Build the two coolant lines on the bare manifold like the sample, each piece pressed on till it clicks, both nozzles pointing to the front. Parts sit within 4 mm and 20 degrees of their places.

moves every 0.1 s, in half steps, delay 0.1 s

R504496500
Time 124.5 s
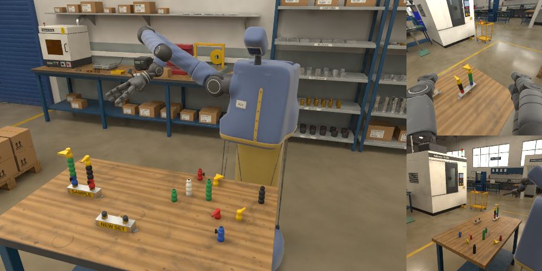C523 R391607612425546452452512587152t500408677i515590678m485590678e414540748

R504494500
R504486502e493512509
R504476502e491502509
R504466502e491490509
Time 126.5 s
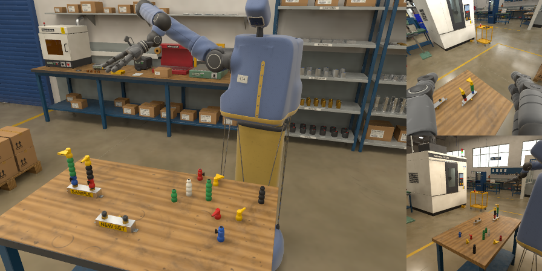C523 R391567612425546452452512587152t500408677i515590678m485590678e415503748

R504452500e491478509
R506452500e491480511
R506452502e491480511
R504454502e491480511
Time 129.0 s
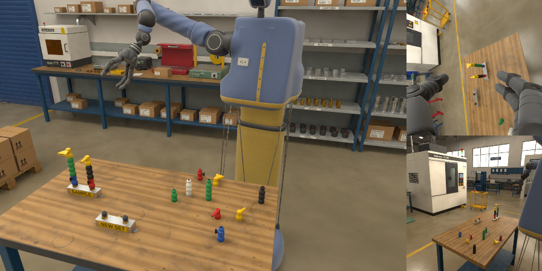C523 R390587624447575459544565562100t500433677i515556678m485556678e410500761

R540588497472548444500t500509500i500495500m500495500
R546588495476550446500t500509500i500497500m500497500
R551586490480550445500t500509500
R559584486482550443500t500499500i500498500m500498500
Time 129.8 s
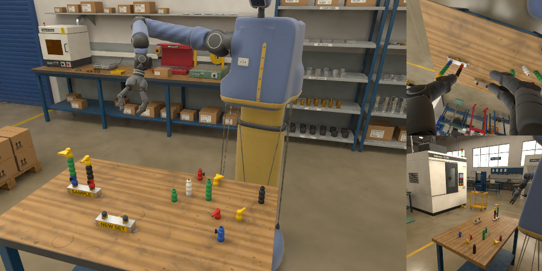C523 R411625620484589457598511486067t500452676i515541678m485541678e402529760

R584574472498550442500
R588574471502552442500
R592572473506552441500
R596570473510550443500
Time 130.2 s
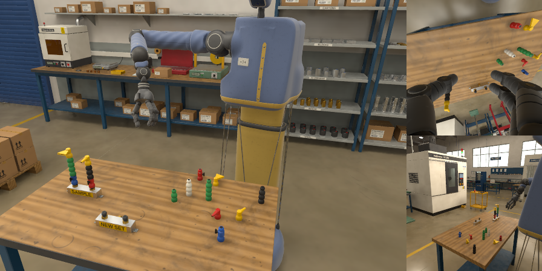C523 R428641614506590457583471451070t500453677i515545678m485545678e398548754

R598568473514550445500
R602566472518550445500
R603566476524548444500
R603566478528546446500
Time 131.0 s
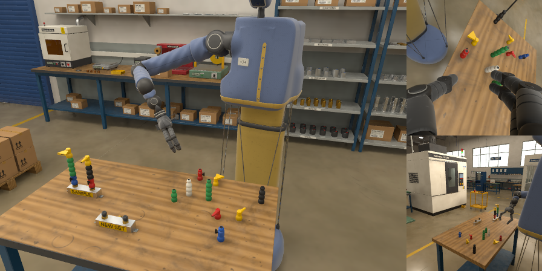C523 R470671604548581466495464407070t500453677i515545678m485545678e402598737

R572550497534530469500e516552469
R556540500528524478500
R538530503521516484500
R526518502513510489500
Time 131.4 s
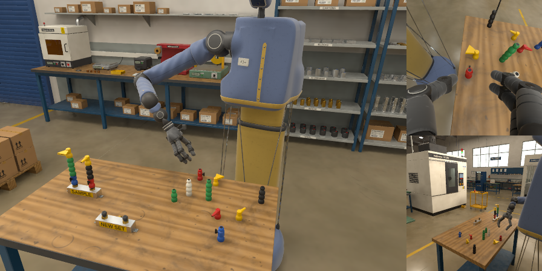C523 R486682603559576473468492406070t500453677i515545678m485545678e406612729

R512506501
R506500502502502500500
hold
hold
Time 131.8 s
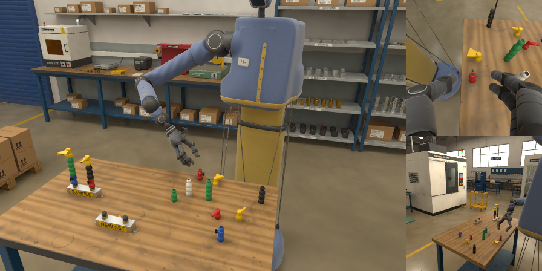C523 R489685603562574475463500407070t500453677i515545678m485545678e407615728

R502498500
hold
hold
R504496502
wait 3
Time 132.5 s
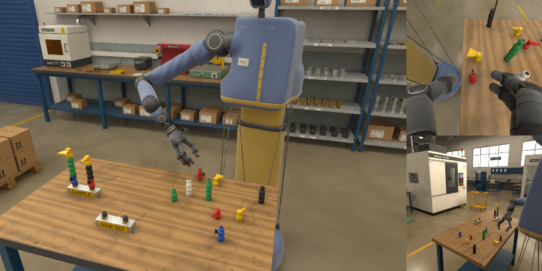C523 R489685604562575475463500407070t500453677i515545678m485545678e408615728

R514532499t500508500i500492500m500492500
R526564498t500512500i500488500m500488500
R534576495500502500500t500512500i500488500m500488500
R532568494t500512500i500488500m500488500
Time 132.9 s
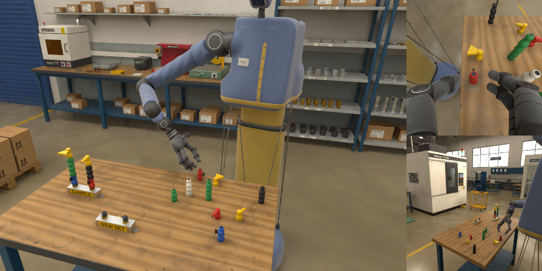C523 R492693603562574475463500407053t500461677i515537678m485537678e410619727

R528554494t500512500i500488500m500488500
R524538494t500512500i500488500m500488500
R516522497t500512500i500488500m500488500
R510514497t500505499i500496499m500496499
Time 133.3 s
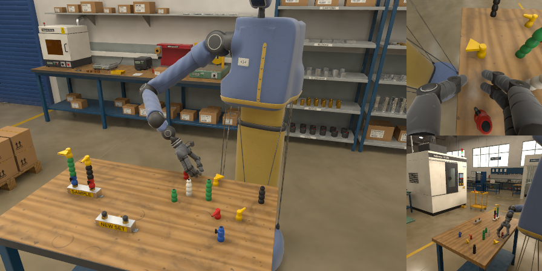C523 R497704601562574475463500407025t500476677i515523678m485523678e415627726

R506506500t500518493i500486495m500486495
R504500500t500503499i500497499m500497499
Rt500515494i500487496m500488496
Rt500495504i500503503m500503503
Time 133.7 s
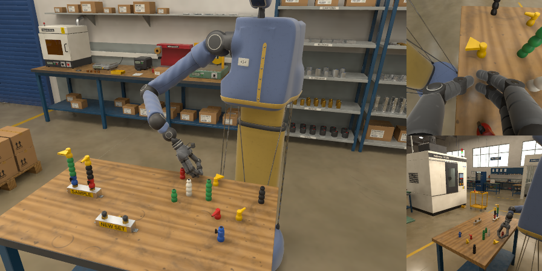C523 R498706601562575475462500407004t500487674i515513676m485513676e416629726

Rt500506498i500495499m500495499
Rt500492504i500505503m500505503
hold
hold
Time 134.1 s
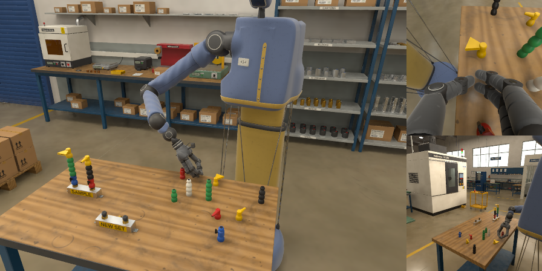C523 R498706601562575475462500407002t500488675i515512677m485512677e416629726

hold
Ri500501500
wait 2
R496482504t500492500i500509500m500508500
R488462507t500483500i500517500m500517500
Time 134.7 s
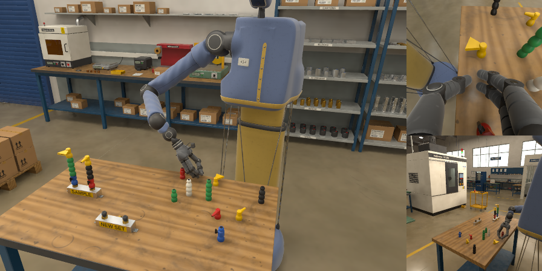C523 R498705601562575475462500407010t500483677i515515678m485515678e416629726

R473436510500502500500t500476500i500524500m500524500
R459420515500506500500t500477500i500523500m500524500
R438416523500514500500
R422426528500522500500
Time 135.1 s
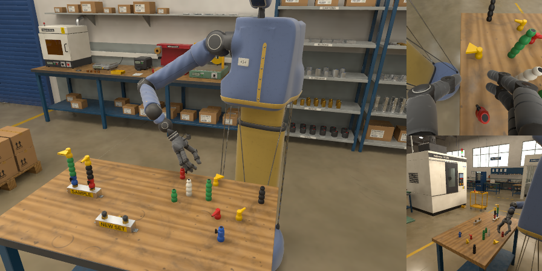C523 R490692604560575473459499409060t500458677i515540678m485541678e411620729

R410456531500524498500m500503500
R410488529500522498500
R425518520500518498500i500501500
R448532508498514500500
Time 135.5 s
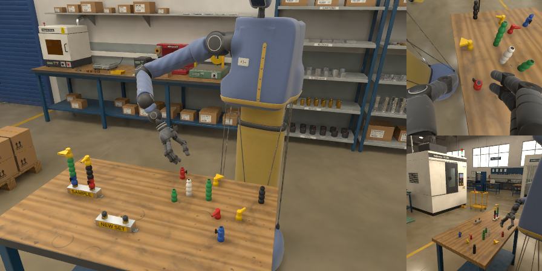C523 R472685609556575464445500416069t500453677i515545678m485545678e405601744

R476534502
R496524498500504502500
R506512498
R506502500500502500500
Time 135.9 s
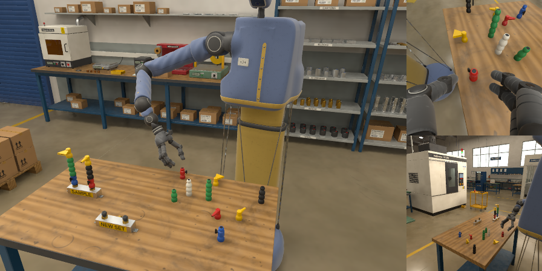C523 R467692609554575461441500419069t500453677i515545678m485545678e406599747

R504498502
hold
R504500500t500504500i500496500m500496500
R512514495t500512500i500488500m500488500
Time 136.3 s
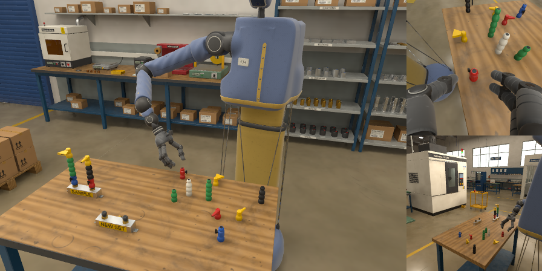C523 R467692609554574460440500420069t500453677i515545678m485545678e406599747

R521530488500498500500t500512500i500488500m500488500
R527540486t500512500i500488500m500488500
R525540486500498502500t500512500i500488500m500487500
R523538488t500512500i500488500m500487500
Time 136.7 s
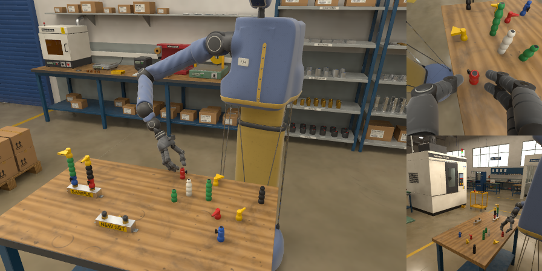C523 R470699607554574461441500419042t500467677i515532678m485532678e408606745

R521532488t500512500i500488500m500487500
R516524493t500501500i500499500m500498500
R512514495t500511496i500491497m500491497
R506508500t500526488i500480492m500481492
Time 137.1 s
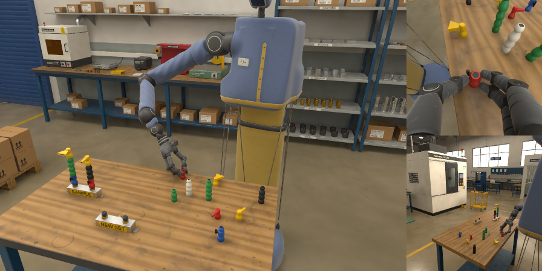C523 R474705605554575461442500419023t500477677i515523678m485521678e411613742

Rt500539478i500468485m500469485
Rt500539477i500467485m500469485
hold
hold
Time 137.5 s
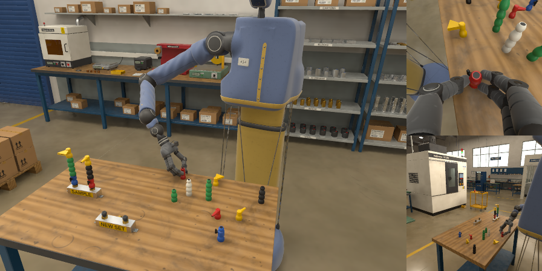C523 R474706605554575461442500419017t500481675i515521677m485519677e411614742

Ri500467485
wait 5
R497484490
R490468477500502500500
R476454446500516500500
R464452420500532500500t500533482i500470487m500473488
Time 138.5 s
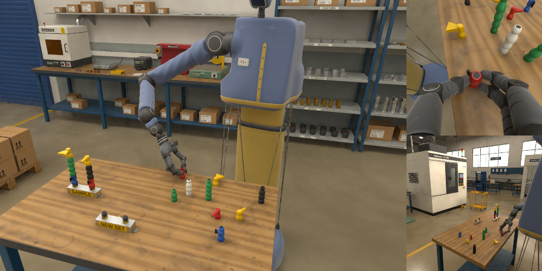C523 R473703602554575461441500419017t500481675i515521677m485519677e411614740

R459454407500550500500t500528486i500474489m500477490
R457456403500564502500e511524489
R459462407500572502500t500532483i500471487m500474488e517534487
R461468411498572502500t500536480i500468486m500471487
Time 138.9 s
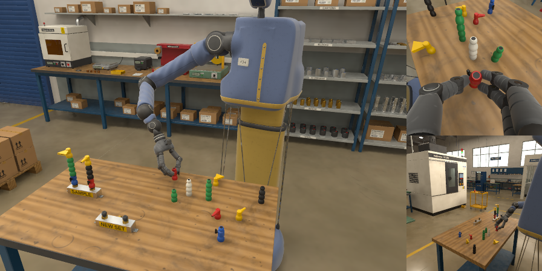C523 R463694584538575446418500442017t500480675i515521677m485519677e412618736

R463472412498574502500t500538479i500467485m500470486
R466472414498574502500
R466474416500572502500
R468476418500570502500
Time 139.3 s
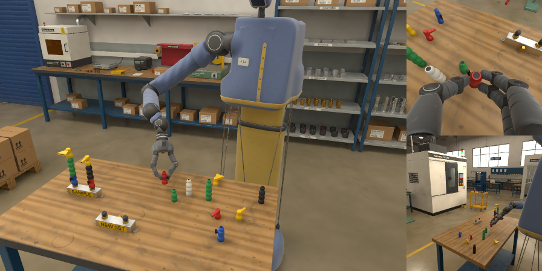C523 R454688565507575434401501490017t500481675i515521677m485519677e418631727

R477480436500554504500e574596422
R487488457500538504500e598608445
R492492473500528502500e599598459
R490492473500528502500e589578455
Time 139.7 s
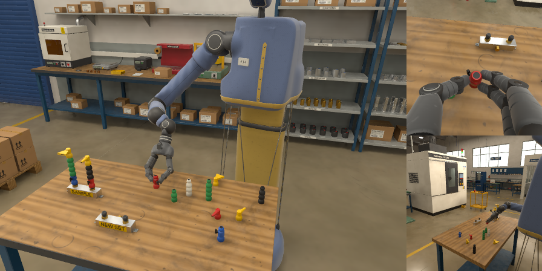C523 R448685551482575437404500528017t500481675i515521677m485519677e432650711

R488492471500526502500e573558452
R485490459500532502500e568550439
R475486436500548502500e562542411
R468482416500562502500e532516389
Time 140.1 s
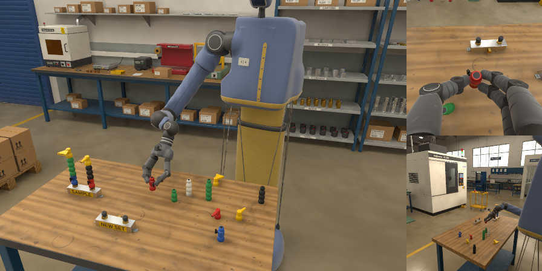C523 R444684545470575442411501546017t500481675i515521677m485519677e448664700

R467484410502562502500e483478383
R466484414502558502500e443448384
R464488424500548504500e440438392
R467494436498540502500e455446403
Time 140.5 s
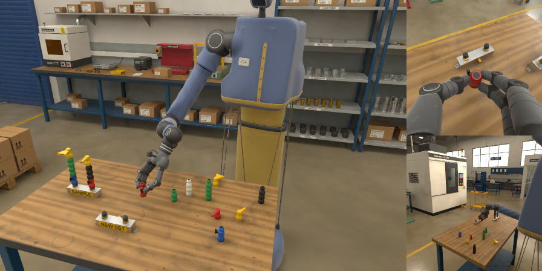C523 R436681527450576460438500578017t500481675i515521677m485519677e451664676

R476498454498526502500e471460430
R490502473500516502500t500537479i500466484
R497502488
Rt500533483i500470487m500473488
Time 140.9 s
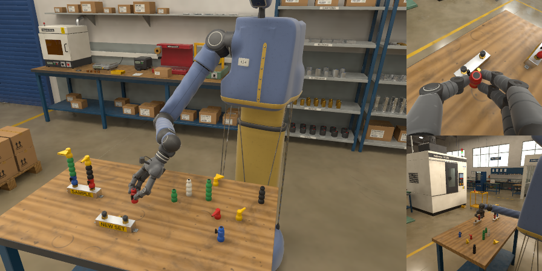C523 R430682517442576472456499590017t500481675i515521677m485519677e445655661

Rt500528486i500474489m500477490
Rt500526488i500475490m500479492
R502498498
R493500482
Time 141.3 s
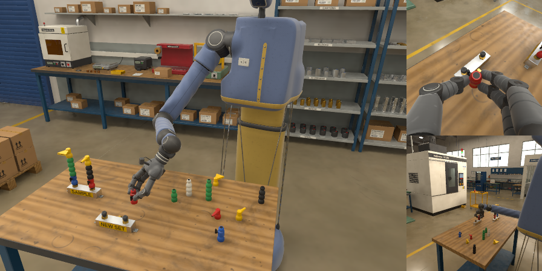C523 R430682516441576472456499590017t500480675i515521677m485519677e444655660

R483502463500498498500
R476506452
R476512448500498498500t500529486i500474489m500477490
R479516455t500533483i500471487m500474488e516498467
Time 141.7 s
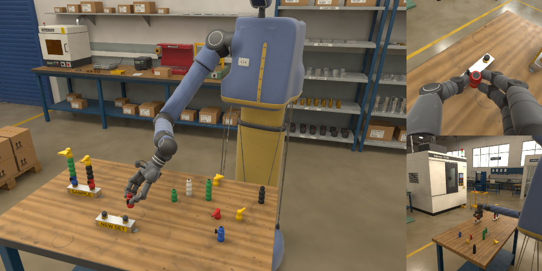C523 R427683510442576472456500590017t500480675i515521677m485518677e446654655

R486520469t500536480i500468485m500471486
R495520484498498500500t500538479i500466484m500470486
R498516494t500536480i500468485m500472486
R502518502t500532483i500471487m500475488
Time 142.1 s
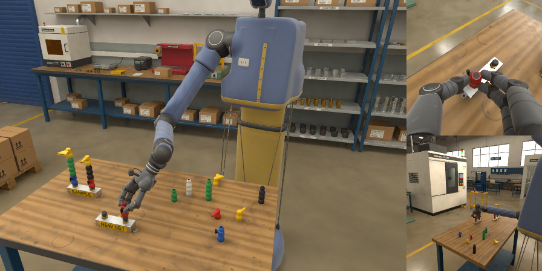C523 R423688502443577471455500589017t500480675i515521677m485518677e448654650

R502516502t500527487i500475489m500479491
R502516500i500475490e514506497
R502514500e516508495
R504510502t500529486i500474489m500478491
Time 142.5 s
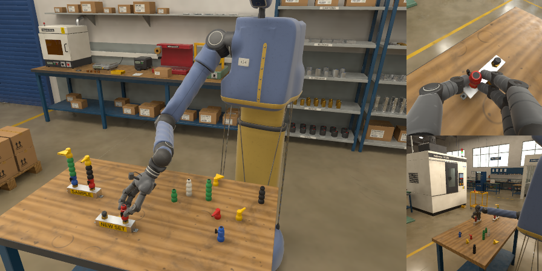C523 R422692502443577471455500589017t500480675i515521677m485518677e449654650

R504506502t500532483i500471487m500474489
Rt500536480i500468485m500471487
Rt500537479i500466484m500470486
hold
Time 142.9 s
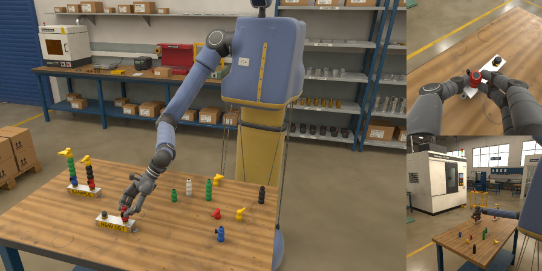C523 R422692502443577471455500589017t500480675i515521677m485518677e450655650

R502512500
R500518500
R500526500
R500530500t500538478i500468486
R500532500
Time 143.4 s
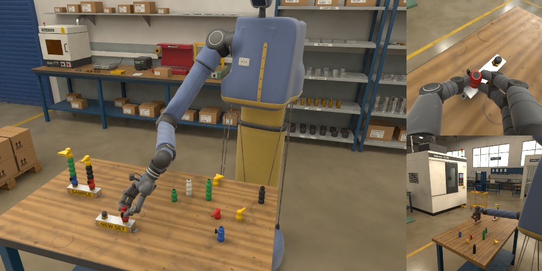C523 R422693502443576470455501589017t500481675i515521677m485518677e450655650

hold
R500520500
R502508502
R502506502
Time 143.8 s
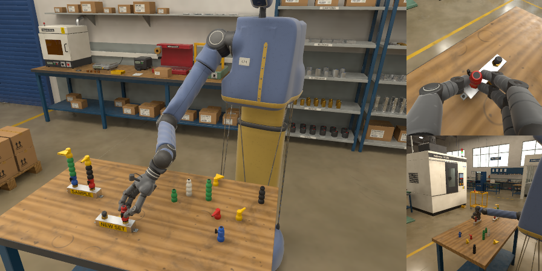C523 R422693502442576470455500589016t500481675i515521677m485519677e450655650

hold
hold
R502500502
R504494502
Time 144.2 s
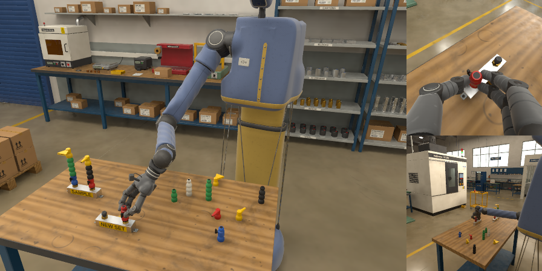C523 R422693502443577471455500589016t500481675i515521677m485519677e450655650

hold
R504494502t500536480i500469486m500471487
Rt500531484i500473489m500475490
Rt500527487i500477491m500479492
Rt500531484i500473489m500476490
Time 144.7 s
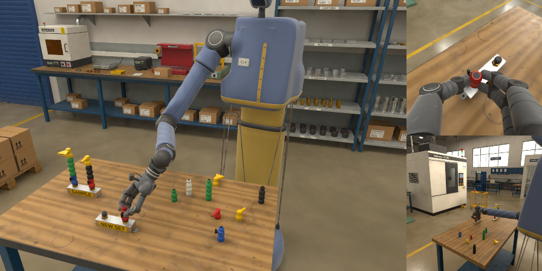C523 R422693502443577471455500589017t500481675i515522678m485519677e450655650

Rt500535481i500470487m500473488
Rt500528486i500476491m500478491
R502496502t500510496i500492497m500492497
R502498502t500499500i500501500m500501500
Rt500498500i500502500m500502500
Rt500497500i500503500m500503500
R502500500t500497500i500504500m500504500
Rt500490501i500508500m500511501
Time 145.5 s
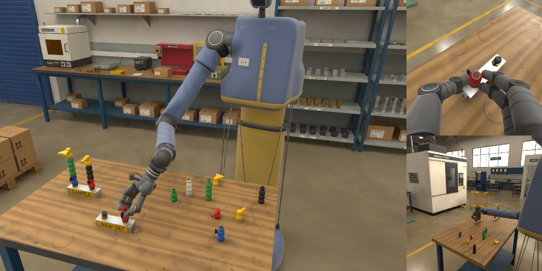C523 R422693502443577471455500589023t500477676i515524678m485521677e450655650

Ri500506500m500509501
hold
hold
hold
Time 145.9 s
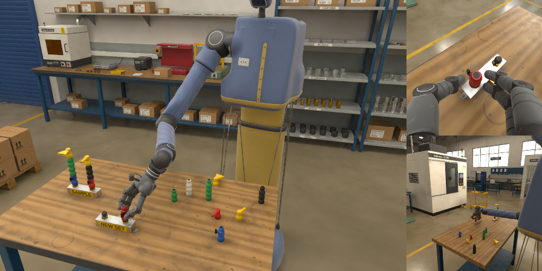C523 R422693502443577471455500589040t500468676i515531678m485531678e450655650

hold
hold
R504496502
R504494502
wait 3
R517486507t500491500i500508500m500509500
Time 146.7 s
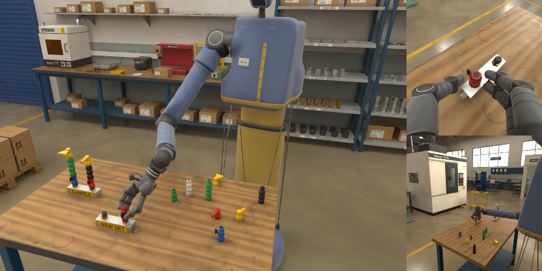C523 R423693502443577471455500589041t500468676i515531678m485531678e450655650

R533474516t500485500i500514500m500515500
R562466527500496502500i500513500
R585462540500492502500
R606466548500484502500
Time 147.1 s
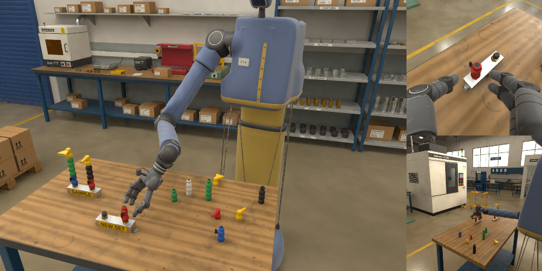C523 R432688506443576469453500588067t500454676i515544678m485544678e448654652

R616470552500476502500
R622476555498470502500
R620476553498468502500
R620480553498466504500
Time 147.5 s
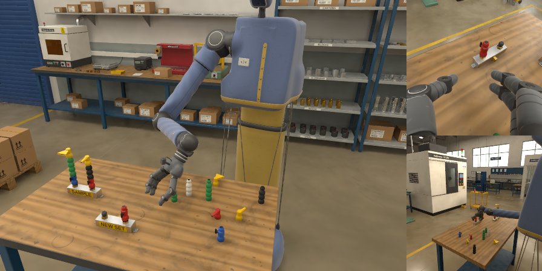C523 R455682517448575459438500578070t500453676i515545678m485545678e444655661

R624482553498462504500
R624484553498460502500
R624486553496460502500
R628486555496458502500
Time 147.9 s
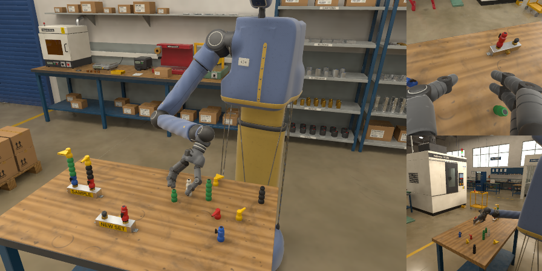C523 R480679528459573445420499559070t500453676i515545678m485545678e440654670

R626488553496456502500
R628490551496456500500
R626490551494458500500e505512538
R628492551494458500500e500506526
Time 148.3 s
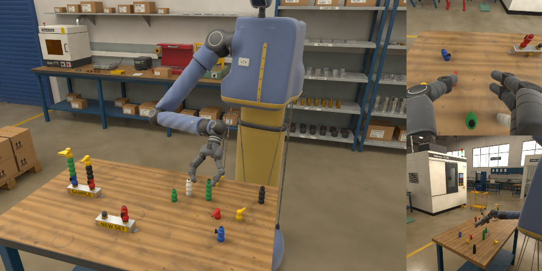C523 R506677539476570433406499533070t500453676i515545678m485545678e436652675

R628494549496456500500e499504516
R630498548496458500500e505506508
R632502548496460498500e510508499
R636508550496462496500e519516493
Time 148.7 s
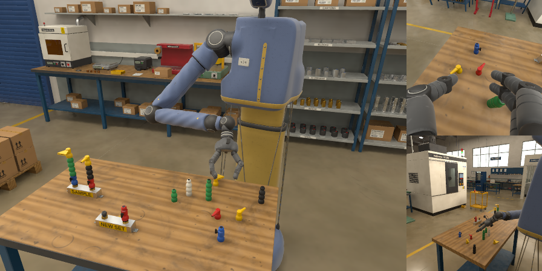C523 R531676548496568426400499504070t500453676i515545678m485545678e430646672

R632508546496464498500e519512483
R623514541496468498500e527518480
R611520534496474498500e531522480
R590528521498480498500e529522486
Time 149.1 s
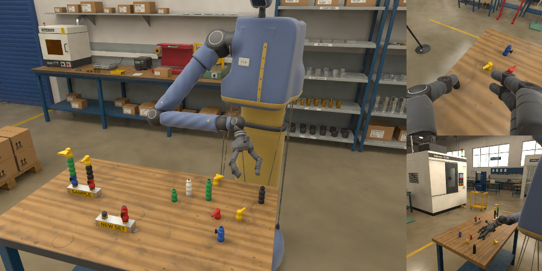C523 R558678557514565426402499480070t500453676i515545678m485545678e435649666

R567530509498484500500
R544528501500488500500
R522524496500494500500
R510512497
